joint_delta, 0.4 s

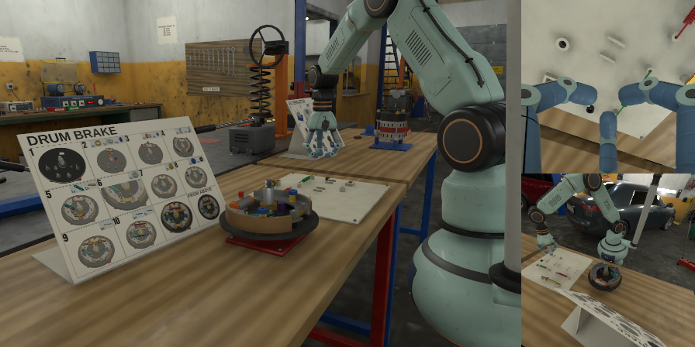R joints 37 29 93 5 54 -37, 417 -316 106, -1 0 -100, 100 -4 -1, 24, tips 0 -20 132, 17 10 132, -17 10 132. Torso joints 289. Base. Camera -9 787 355, 49 -83 -25, -86 -51 -1

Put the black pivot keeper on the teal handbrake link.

R559624351503525342500t500500500i501499500m500500500 B500500500
